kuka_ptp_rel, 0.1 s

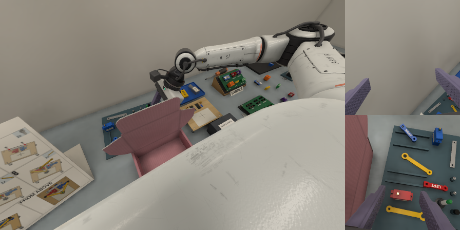R joints 89 56 -100 115 -79 54 -31, 419 -113 96, 4 50 -87, 100 -9 0, 67. L joints 35 73 28 121 -72 78 -1, 406 295 513, 77 -58 -28, -63 -77 -13, 128. Torso joints 390. Base. Head -30 54. Camera 133 -37 509, 50 -30 -81, -51 -86 0

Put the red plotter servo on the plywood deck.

R: GRIP(59.8)
